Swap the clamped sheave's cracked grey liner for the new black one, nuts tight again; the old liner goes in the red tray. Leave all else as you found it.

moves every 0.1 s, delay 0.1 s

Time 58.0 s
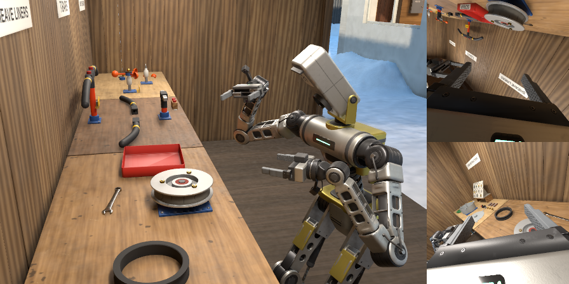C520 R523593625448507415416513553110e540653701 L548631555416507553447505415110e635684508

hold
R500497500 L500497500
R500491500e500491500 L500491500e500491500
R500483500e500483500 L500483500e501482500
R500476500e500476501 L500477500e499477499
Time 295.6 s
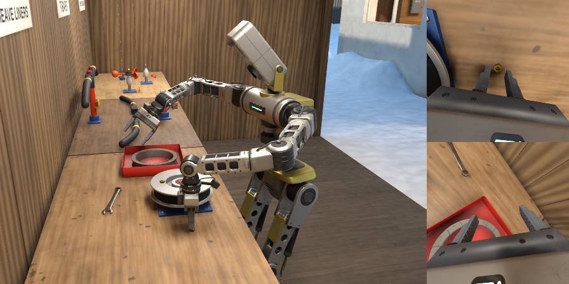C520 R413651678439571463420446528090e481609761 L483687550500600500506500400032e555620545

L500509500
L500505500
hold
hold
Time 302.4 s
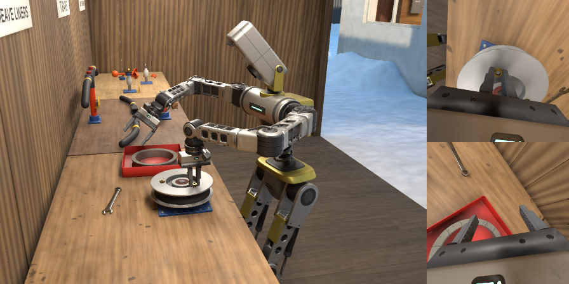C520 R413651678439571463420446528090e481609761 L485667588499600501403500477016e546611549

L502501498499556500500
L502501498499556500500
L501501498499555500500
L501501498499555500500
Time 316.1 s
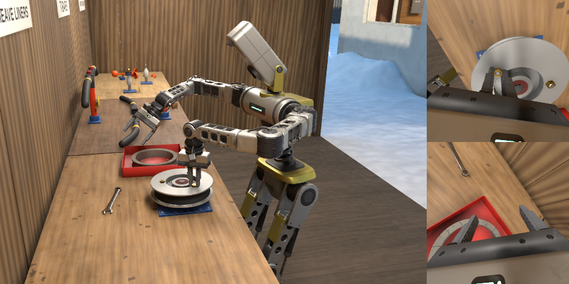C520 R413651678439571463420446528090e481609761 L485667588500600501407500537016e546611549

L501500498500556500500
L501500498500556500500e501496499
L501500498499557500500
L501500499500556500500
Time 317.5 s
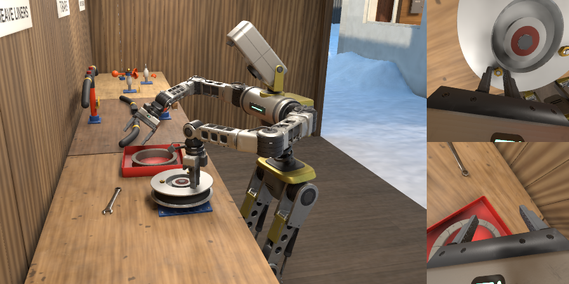C520 R413651678439571463420446528090e481609761 L485667588500600500535499594025e546611549

L500500500500464500500
L500500500500453500500
L500500500500448500500
L500501500500445500500
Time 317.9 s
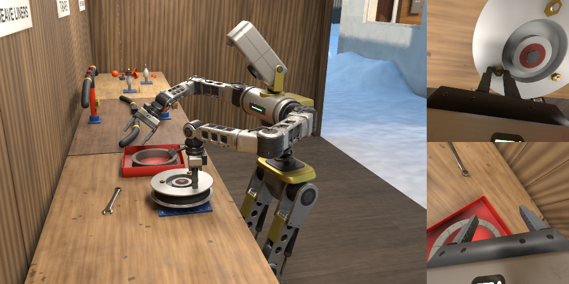C520 R413651678439571463420446528090e481609761 L485667588500600501481499598025e546611549

L500501500500444500500e501497499
L500500500500444500500
L500499500500445500500
L500500500500445500500
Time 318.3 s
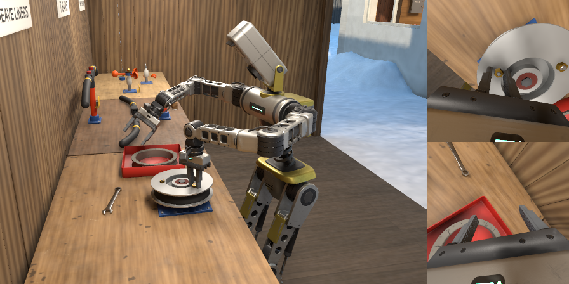C520 R413651678439571463420446528090e481609761 L485667588500600500414500552025e546611549

L500500500500444500500
L500500500500444500500
L500500500500444500500
L500500500500444500500
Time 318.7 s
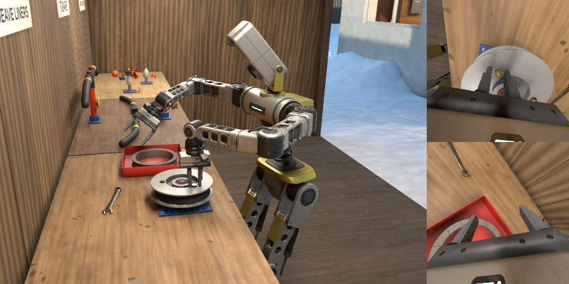C520 R413651678439571463420446528090e481609761 L485667588500600500404500471025e546611549

L500500500500445500500e499496500
L500500500501445500500
L500500500501444500500
L500501500500444499500
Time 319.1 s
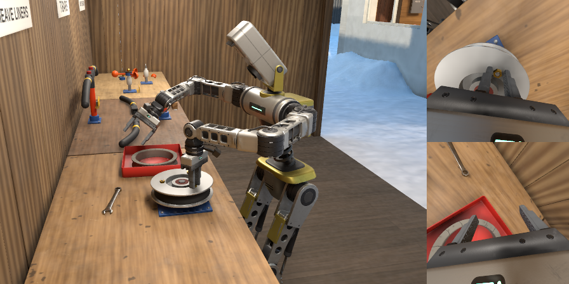C520 R413651678439571463420446528090e481609761 L485667588500600501457500410025e546611549

L500500500500444499500
L500500500500444500500
L500500500500445500500
L500500500500445500500
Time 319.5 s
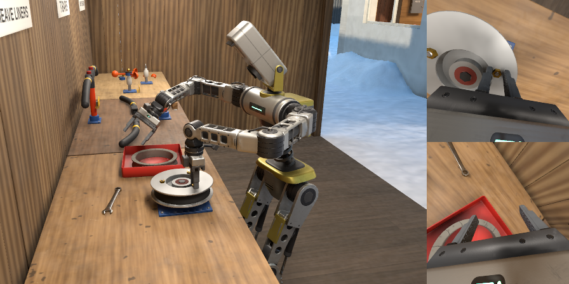C520 R413651678439571463420446528090e481609761 L485668588500600501539501408025e546611549

L500500500500444500500
L500500500500444499500e499496500
L500500500500445499500
L500500500500450500500
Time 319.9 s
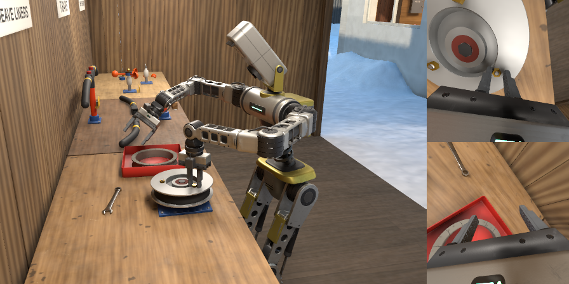C520 R413651678439571463420446528090e481609761 L485668588500600501594500467025e546611549

L500500500500459500500
L500500500500476500500
L500500500500491500500
L500500500
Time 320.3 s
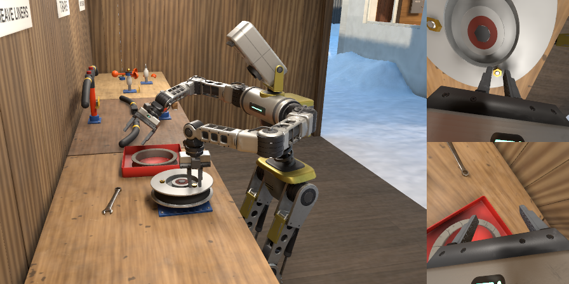C520 R413651678439571463420446528090e481609761 L485668588500600501599500516025e546611549

L500500500500500500483
hold
hold
hold
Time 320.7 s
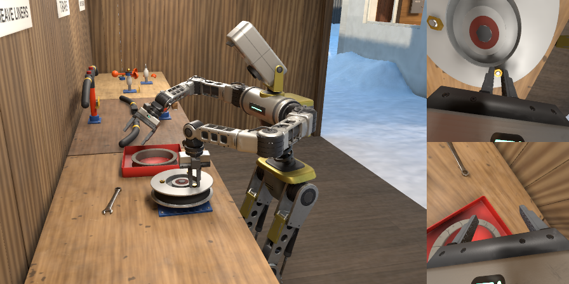C520 R413651678439571463420446528090e481609761 L485668588499600501599501517016e546611549

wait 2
L501500501500518499500
L501500501500537499500
L501500501500548500500
L502500500500553500500
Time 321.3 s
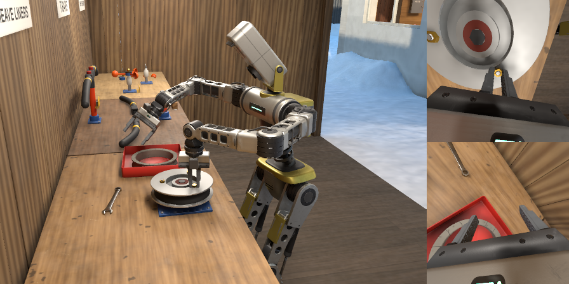C520 R413651678439571463420446528090e481609761 L485668588500600501600500491016e546611549

L502500500500556500500
L502500500500557500500
L502500500500556500500
L503500500500556500500
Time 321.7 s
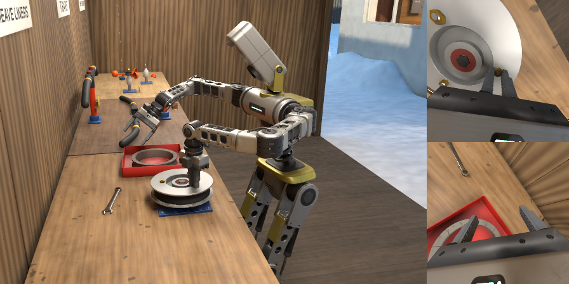C520 R413651678439571463420446528090e481609761 L484668588500600501562501421016e546612549

L503500500500557500500e501496499
L503500499500557500500
L503500499499556500500
L503500499499556500500
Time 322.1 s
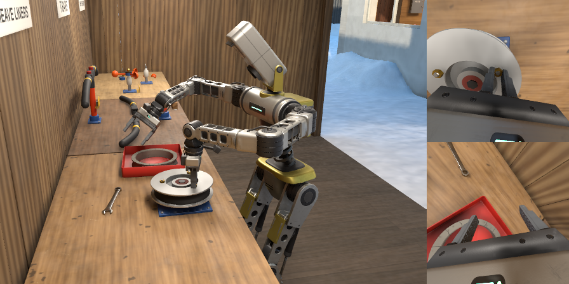C520 R413651678439571463420446528090e481609761 L484668588499600501483501401016e546611549

L503500499499557499500
L503500498499557499500
L503500498499556500500
L502500498499556500500
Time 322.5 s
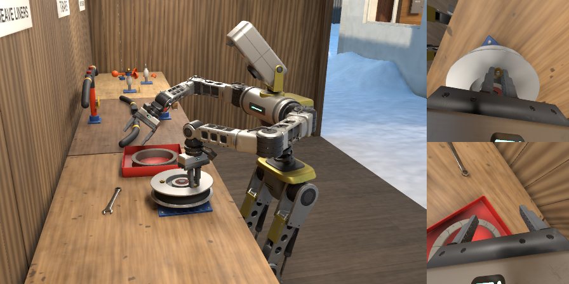C520 R413651678439571463420446528090e481609761 L485668588499600501415500447016e546611549

L502500498499557500500
L502500498499557500500
L502500497499556500500
L501500497499556500500e499495500
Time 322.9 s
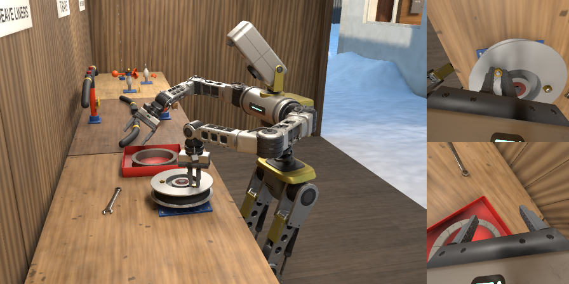C520 R413651678439571463420446528090e481609761 L485668588500600501404499527016e546612549

L501500498499556500500
L501500498499556500500
L501500498499556500500
L500500498500555500500
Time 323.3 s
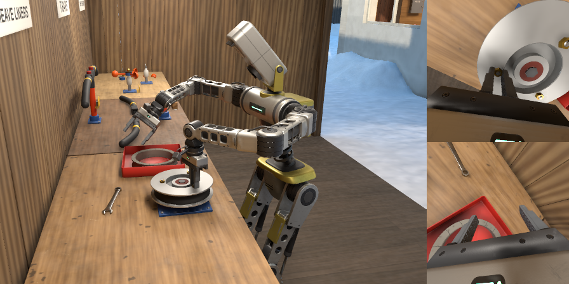C520 R413651678439571463420446528090e481609761 L485668588500600501456499590016e546611549

L500500499500550500500
L500500499500542501510
L500500499500525501509
L500500499500509500500
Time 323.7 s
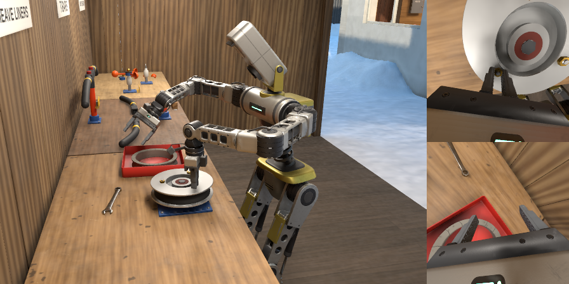C520 R413651678439571463420446528090e481609761 L485668588500600501528499596018e546611549

hold
hold
hold
L500500500500482500500
